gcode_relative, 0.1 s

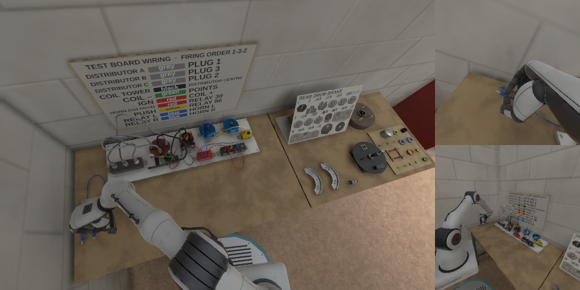R 369 645 55, -31 9 -95, -4 99 11, 0, tips 25 52 155, 26 77 157, 9 62 95, -14 59 85, -31 57 77. Base. Camera 300 244 989, 42 -14 -89, -9 -99 11

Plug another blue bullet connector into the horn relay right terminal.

G91 G1 X1.7 Y-13.3 Z21.8 A-0.2 B-2.4 C1.6 S0.2
M100 (thumb) 0.0 1.0 -1.0
M100 (middle) 0.1 1.1 -0.7
